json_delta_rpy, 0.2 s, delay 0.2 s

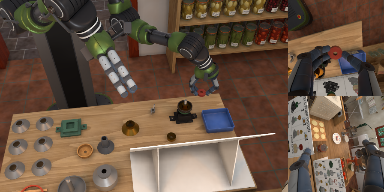R 792 159 484, 75 34 -57, 65 -21 73, 126, tips 0 -75 146, 12 74 147, -12 74 147. L 536 521 88, 0 0 -100, 50 87 0, 28, tips 0 23 145, 12 -22 146, -12 -22 146. Camera 1242 58 968, -64 19 -74, 30 95 -1

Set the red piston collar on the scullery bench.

{"left": {"position": {"x": -0.9, "y": -0.3, "z": -17.6}, "grip": 0.10, "thumb": {"thumb_x": 0.0, "thumb_y": 3.3, "thumb_z": 1.1}, "index": {"index_x": 0.0, "index_y": -2.7, "index_z": 0.6}, "middle": {"middle_x": 0.0, "middle_y": -2.7, "middle_z": 0.7}}}
